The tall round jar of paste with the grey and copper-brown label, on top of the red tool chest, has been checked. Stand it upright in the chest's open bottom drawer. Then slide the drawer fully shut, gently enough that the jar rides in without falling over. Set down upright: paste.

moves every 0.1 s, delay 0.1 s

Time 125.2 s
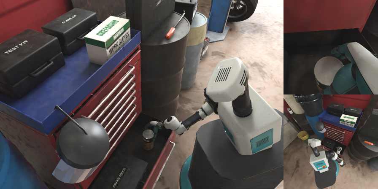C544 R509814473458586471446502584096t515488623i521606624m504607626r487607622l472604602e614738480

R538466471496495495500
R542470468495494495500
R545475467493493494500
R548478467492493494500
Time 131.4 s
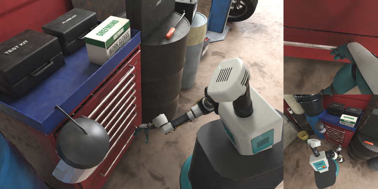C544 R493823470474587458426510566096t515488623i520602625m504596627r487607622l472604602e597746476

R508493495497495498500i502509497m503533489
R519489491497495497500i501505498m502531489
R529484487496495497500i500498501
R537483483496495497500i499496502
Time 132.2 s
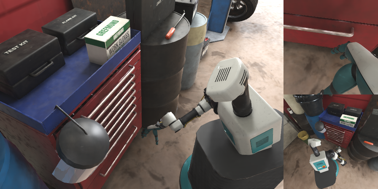C544 R512816461484584449422521559096t515488623i521606624m505616622r487607622l472604602e613735484

R521492490497498498500m500493502
R511495495m500497501
R505497498
hold
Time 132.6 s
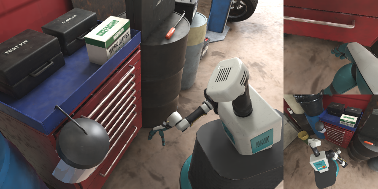C544 R520814457487583446421524556096t515488623i521606624m504606625r487607622l472604602e617732485

hold
hold
hold
hold
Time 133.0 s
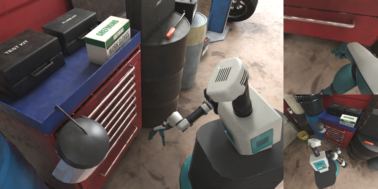C544 R520814457487583446421524556096t515488623i521606624m504606625r487607622l472604602e617732485

hold
hold
hold
hold
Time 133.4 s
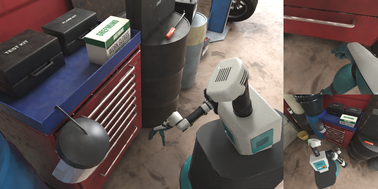C544 R520814457487583446421524556096t515488623i521606624m504606625r487607622l472604602e617732485

done
